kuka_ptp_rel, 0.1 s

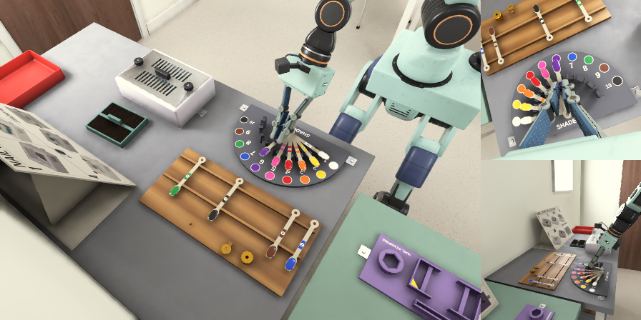R joints 67 10 32 138 44 11 -70, 412 -198 63, 47 -7 -88, -14 -99 0, 8. Torso joints 259. Base. Camera 860 30 667, -45 -35 -82, -59 81 -3

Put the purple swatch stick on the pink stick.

PTP_REL {A1 0.69, A2 0.57, A3 0.79, A4 0.20, A5 0.68, A6 -0.72, A7 -0.90}
GRIP(0.0)
